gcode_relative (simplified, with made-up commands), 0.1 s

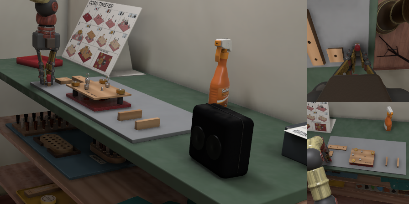R 483 342 33, 0 -1 -100, -99 -16 0, 14. Base. Camera 68 -1362 435, 44 86 -26, 89 -44 7

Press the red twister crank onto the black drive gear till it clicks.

G91 G1 X-0.1 Y-0.1 Z12.6 A0.0 B0.0 C0.0 S0.0
